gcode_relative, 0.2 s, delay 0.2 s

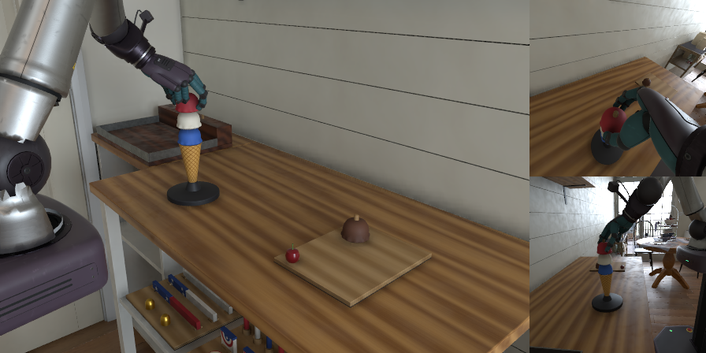R 549 238 241, 41 20 -89, 44 -90 0, 50, tips 20 14 124, 25 78 125, 7 79 125, -10 43 56, -22 42 51. Camera -143 -670 493, 68 64 -36, 69 -73 -1

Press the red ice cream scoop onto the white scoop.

G91 G1 X-27.0 Y-17.4 Z19.9 A0.3 B0.2 C-1.0 S68.3
M100 (thumb) -2.2 4.3 0.4
M100 (index) 0.0 -4.5 0.1
M100 (middle) -0.4 -3.7 0.1
M100 (ring) 0.0 -0.4 3.5
M100 (little) -0.9 0.6 2.3
